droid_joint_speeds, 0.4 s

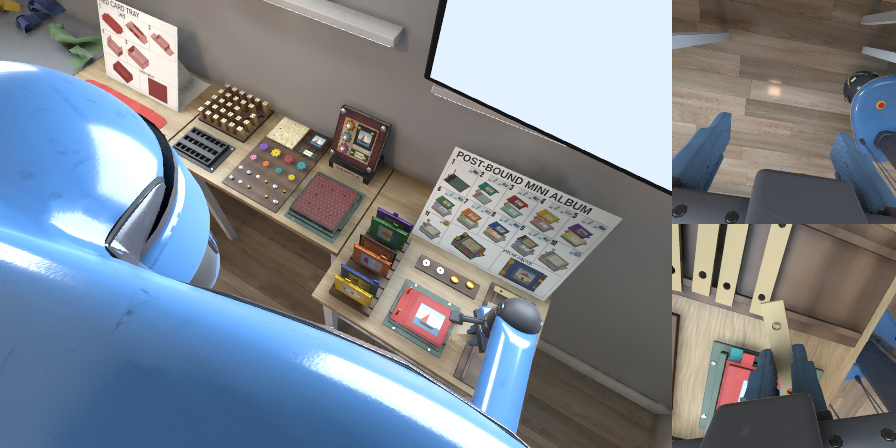R joints -6 -7 99 0 -92 66, 387 -186 81, 0 -1 -100, -87 -49 0, 17. L joints 70 27 76 0 -103 -70, 258 698 200, 0 0 -100, 0 -100 0, 94. Torso joints 831. Base. Camera 85 35 938, 40 25 -88, 54 -84 0

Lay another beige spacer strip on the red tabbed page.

[-0.31, 0.04, -0.01, 0.01, -0.01, -0.39, 1.00, 0.00, 0.00, 0.00, 0.00, 0.00, 0.00, 0.00, 0.000, 0.000, 0.000, 0.000]
